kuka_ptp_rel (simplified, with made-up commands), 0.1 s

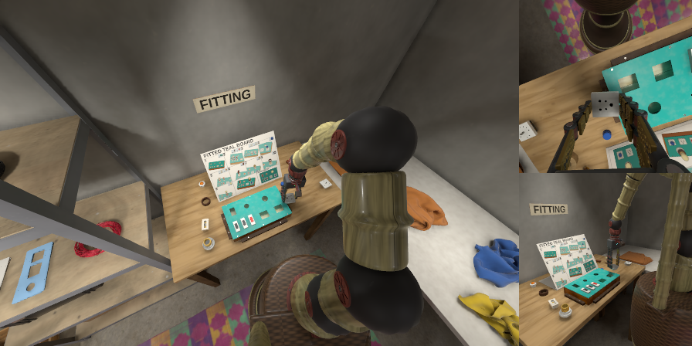R joints 1 5 36 108 0 30 -3, 476 -8 106, 0 0 -100, -3 100 0, 54. Torso joints 262. Base. Camera 47 185 908, 59 -5 -80, -8 -100 0

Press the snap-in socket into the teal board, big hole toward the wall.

PTP_REL {A1 -1.01, A2 -0.36, A3 0.12, A4 0.47, A5 -0.40, A6 -0.30, A7 5.56}
GRIP(40.6)
